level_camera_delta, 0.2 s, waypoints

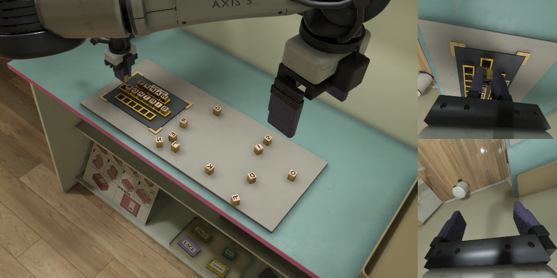R 152 394 430, 0 100 0, 74 0 67, 94. L -226 997 1194, 0 100 0, 64 0 76, 19. Base. Camera 1082, 4 74 68, 100 -6 0

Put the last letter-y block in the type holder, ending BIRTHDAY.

R500500500 L496524500500497501481 B501500500
